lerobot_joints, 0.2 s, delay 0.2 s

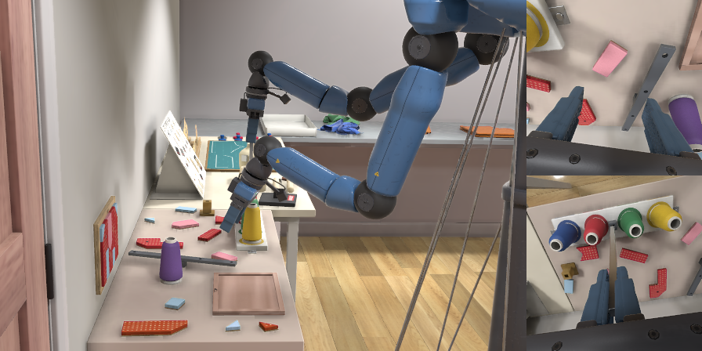R joints -16 55 60 2 -109 -20, 697 -34 293, 9 6 -99, -60 80 0, 10. L joints -4 11 98 -10 -85 22, 587 217 114, 41 14 -90, -33 95 0, 72. Torso joints 732. Base. Camera -402 1596 646, 53 -82 -23, -84 -55 2
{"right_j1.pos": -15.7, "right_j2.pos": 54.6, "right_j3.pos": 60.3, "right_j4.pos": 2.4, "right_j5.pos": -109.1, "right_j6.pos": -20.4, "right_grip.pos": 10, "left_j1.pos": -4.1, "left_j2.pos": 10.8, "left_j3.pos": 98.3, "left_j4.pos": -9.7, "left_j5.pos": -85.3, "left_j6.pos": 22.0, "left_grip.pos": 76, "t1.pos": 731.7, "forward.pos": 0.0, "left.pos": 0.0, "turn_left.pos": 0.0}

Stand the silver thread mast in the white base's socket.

{"right_j1.pos": -15.8, "right_j2.pos": 53.0, "right_j3.pos": 59.0, "right_j4.pos": 2.3, "right_j5.pos": -106.2, "right_j6.pos": -19.9, "right_grip.pos": 0, "left_j1.pos": -4.1, "left_j2.pos": 10.9, "left_j3.pos": 98.3, "left_j4.pos": -9.7, "left_j5.pos": -85.2, "left_j6.pos": 22.0, "left_grip.pos": 76, "t1.pos": 731.6, "forward.pos": 0.1, "left.pos": -0.1, "turn_left.pos": 0.0}
